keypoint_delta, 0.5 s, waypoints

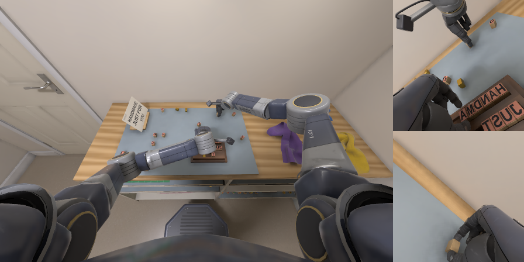R 141 627 587, 0 100 0, -10 0 100, 8, tips 15 29 125, 15 62 126, 6 43 74, -10 40 66, -21 39 60. L 47 602 363, -1 100 7, -1 7 -100, 14, tips 15 -28 124, 15 -67 125, 6 -45 62, -10 -43 56, -22 -41 51. Base. Head 0 54. Camera 663, 0 82 58, 100 0 0

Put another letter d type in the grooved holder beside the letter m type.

R488443460498500508500500492t501513497i502488496m500500495r500500495l501501496 L429473480501501493500501502t500503501i500498500m500503510r500504509l501503508 B500500500 E500500
